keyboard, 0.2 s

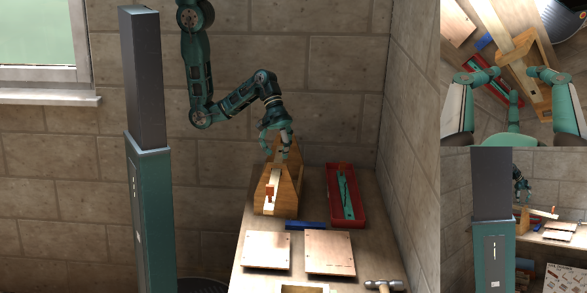R 192 685 1609, 13 99 0, -30 3 95, 53, tips 0 -36 153, 30 17 152, -30 18 153. Base. Camera 921, -1 38 92, 100 1 0

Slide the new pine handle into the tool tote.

> d5 f3 w20 i3 j3
